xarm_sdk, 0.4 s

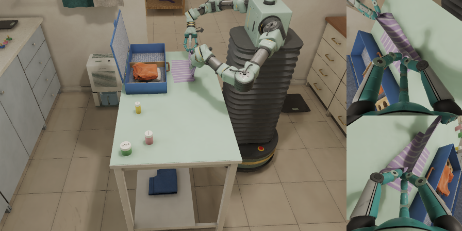R 455 -120 939, 6 70 -71, 94 19 28, 8, tips 0 -14 146, -2 1 146, -17 9 145. L 447 112 960, 6 -70 -71, -94 21 -28, 4, tips 0 -2 145, 13 -7 148, -11 -8 143. Base. Camera 650 1597 1855, -3 -75 -66, -100 5 -1
right.set_servo_cartesian([454.7, -120.0, 939.2, 158.8, -40.6, 115.9])
right.set_gripper_position(45)
right.move_thumb(0.0, -13.6, 146.4)
right.move_index(-2.2, 1.1, 146.1)
right.move_middle(-16.9, 9.3, 144.8)
left.set_servo_cartesian([446.9, 112.3, 960.2, -158.6, -40.1, -116.6])
left.set_gripper_position(22)
left.move_thumb(0.0, -1.6, 145.0)
left.move_index(13.0, -6.5, 148.2)
left.move_middle(-11.0, -7.7, 143.1)
base.move(0.0, 0.0, 0.0)

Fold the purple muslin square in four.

right.set_servo_cartesian([441.2, -119.7, 940.9, 157.1, -38.9, 119.5])
right.set_gripper_position(28)
right.move_thumb(0.0, -6.3, 143.1)
right.move_index(-10.2, -5.7, 140.0)
right.move_middle(-11.6, 6.6, 142.2)
left.set_servo_cartesian([431.2, 113.1, 961.7, -157.4, -39.0, -119.7])
left.set_gripper_position(0)
left.move_thumb(0.0, -5.5, 142.5)
left.move_index(-1.0, 1.1, 140.3)
left.move_middle(-9.4, -5.8, 142.0)
